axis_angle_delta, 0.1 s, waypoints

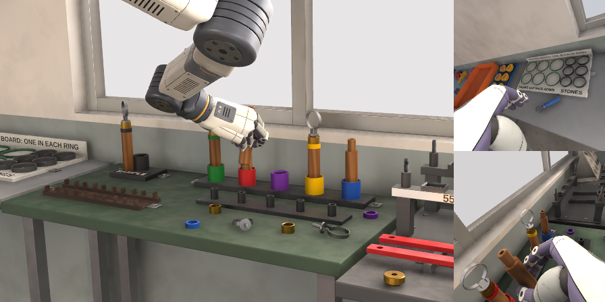R 431 -632 929, 65 -38 -66, -54 -84 -4, 20, tips 15 28 124, 24 62 126, 6 63 125, -10 43 56, -22 41 51. L 609 -5 1147, 0 0 -100, -100 0 0, 96, tips 15 12 123, 21 -106 124, 4 -106 125, -13 -107 122, -28 -104 102. Base. Camera -955 -277 1220, 95 -21 -22, -23 -97 -3

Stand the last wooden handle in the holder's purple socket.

right position: -0.3 -2.6 0.1; rotation: -0.62 -0.78 0.07 6.2; gripper: 0.5; thumb: 0.1 1.3 -0.4; index: -0.1 -0.8 -0.2; middle: 0.0 -0.7 -0.3; ring: 0.0 -0.1 0.0; little: 0.1 0.0 0.1
left position: 0.0 0.1 0.1
base: 0.0 0.0 0.0
